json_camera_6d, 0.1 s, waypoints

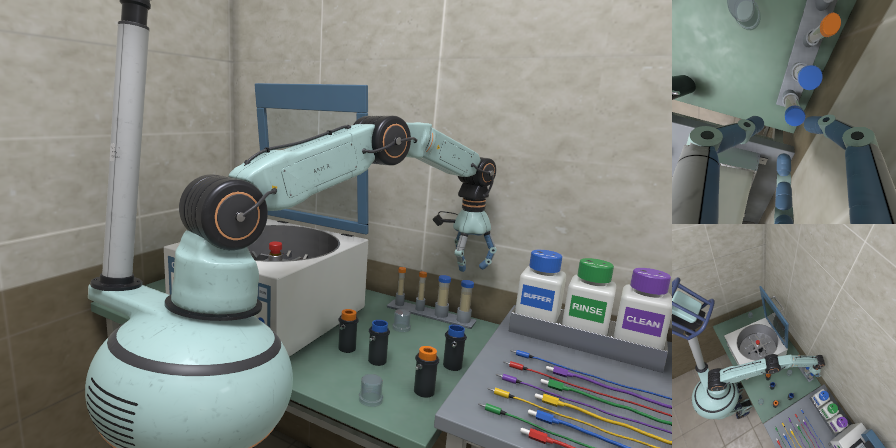R 360 106 1297, 0 96 27, 68 -20 71, 52, tips 0 -34 147, 29 17 146, -30 17 147. Base. Camera 1296, 4 -97 -24
{"arm": {"position": [0.360, 0.106, 1.297], "rotation": [-0.734, -0.184, 0.654, 0.679, -0.195, 0.708], "gripper": 0.052, "thumb": [0.000, -0.034, 0.147], "index": [0.029, 0.017, 0.146], "middle": [-0.030, 0.017, 0.147]}, "base": [0.000, 0.000, 0.000]}

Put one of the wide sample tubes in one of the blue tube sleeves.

{"arm": {"position": [0.368, 0.116, 1.313], "rotation": [-0.734, -0.183, 0.654, 0.679, -0.206, 0.704], "gripper": 0.052, "thumb": [0.000, -0.034, 0.147], "index": [0.030, 0.017, 0.146], "middle": [-0.029, 0.016, 0.147]}, "base": [0.000, 0.000, 0.000]}
